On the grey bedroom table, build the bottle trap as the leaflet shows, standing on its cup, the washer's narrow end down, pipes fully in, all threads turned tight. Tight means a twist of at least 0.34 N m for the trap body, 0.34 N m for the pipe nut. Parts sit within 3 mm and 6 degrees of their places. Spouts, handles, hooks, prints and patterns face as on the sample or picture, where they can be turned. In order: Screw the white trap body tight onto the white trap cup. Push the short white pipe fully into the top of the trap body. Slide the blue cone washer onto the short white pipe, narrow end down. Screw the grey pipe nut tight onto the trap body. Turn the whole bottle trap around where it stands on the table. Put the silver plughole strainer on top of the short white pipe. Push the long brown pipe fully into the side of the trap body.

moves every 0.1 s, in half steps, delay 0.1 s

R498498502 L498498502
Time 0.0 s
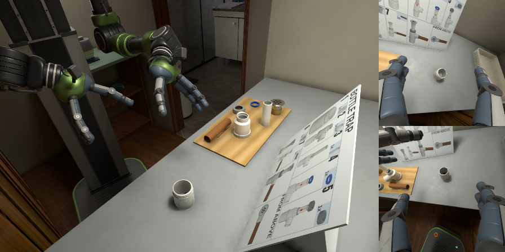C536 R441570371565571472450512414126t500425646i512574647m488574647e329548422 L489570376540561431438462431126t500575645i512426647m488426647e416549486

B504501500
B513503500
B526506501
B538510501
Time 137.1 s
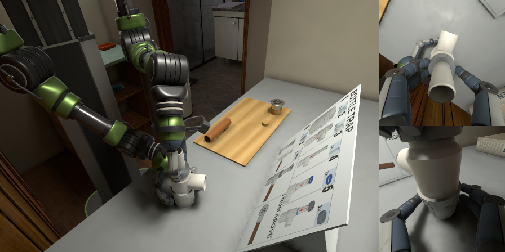C536 R483625351544531416412500453067t500457645i512542646m488541646e386543396 L483598351500600500490500401045t500532645i512470646m488471646e449548448

L498498500500608500500
L498498500500612500500m500507499
L498498500500612500500
L498498500500612500500
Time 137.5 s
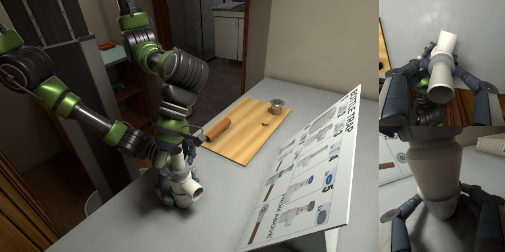C536 R483625351544531416412500453067t500457645i512542646m488541646e386543396 L482598351500600501432501426045t500531645i512469646m488470646e454547442

L498498500500610502500
L498498502500600502500
L498498502500584502500
L498498502500558500500
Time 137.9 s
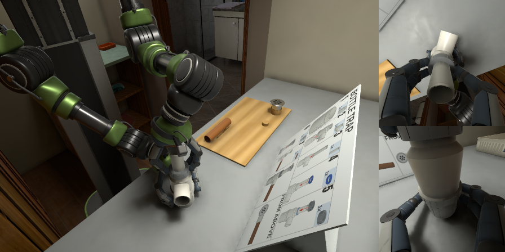C536 R483625351544531416412500453067t500457645i512542646m488541646e386543396 L482598352500600500402500481045t500531645i512469646m488470646e459544432

L498498502500532500500
hold
hold
hold
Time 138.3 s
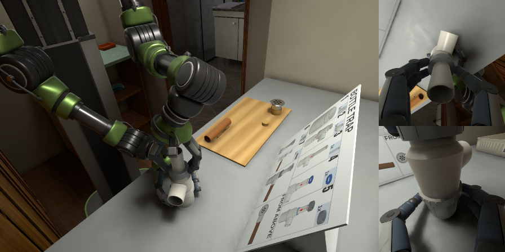C536 R483625351544531416412500453067t500457645i512542646m488541646e386543396 L483598352500600500400500501045t500531645i512469646m488470646e460542429

L498498500500496500500t500493499i500506499m500505499
L498496500500494500500t500498500i500502500m500502500
L498494500500490500500t500501500i500499500m500499500
Rt500496500i500504500m500505500 L498490502500488500500t500502500i500498500m500498500
R498498502500496500500t500495500i500505500m500506500 L498482502500482500500t500503500i500497500m500496500
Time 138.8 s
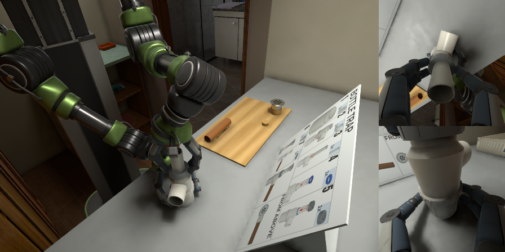C536 R483625351544531416412500453067t500457645i512542646m488541646e386543396 L483598351500600500400500497047t500533645i512468647m488469647e460542429

R498498502500494500500 L498472502500474500500t500504500i500496500m500496500
L498460500500464500500t500509500i500490500m500489500
L498450500500458500500
R496492502500502500500 L498444502500454500500t500506500
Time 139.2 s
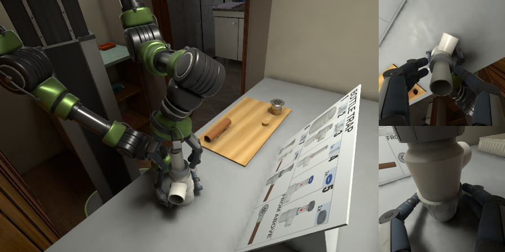C536 R483625351546531417413500451076t500453645i512546646m488546646e384543396 L483594351500600500401500484056t500537645i512464647m488465647e460543431

R496484504500506500500 L498442502500454500500
R496470508500514500500 L498440502500454500500
R497460512502520500500 L498442502500454500500
R497452512502526500500 L509448514500456500500
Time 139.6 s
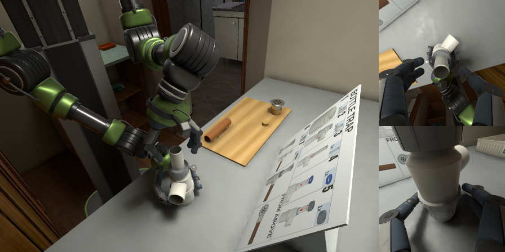C536 R483623351544531416411500454077t500452645i512546646m488547646e382544396 L483584351500600500410500457068t500543645i512458647m488458647e458544434

R499450510504530500500 L525458529500458500500
R502454506504532500500 L549476555500462500500
R502460504504530502500 L572492576500466500500
R500472504502524502500 L587506593500474500500
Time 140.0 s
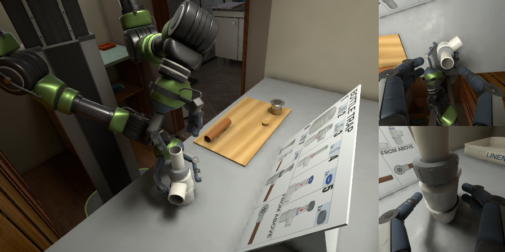C536 R482615353529533410405501469077t500452645i512546646m488547646e380545399 L486577355499600500423500436068t500543645i512458647m488458647e458545438

R498480502502516502500 L591514597500478498500
L591520597500482498500
R498494500500504500500 L589522597500482498500
L589520597502484498500
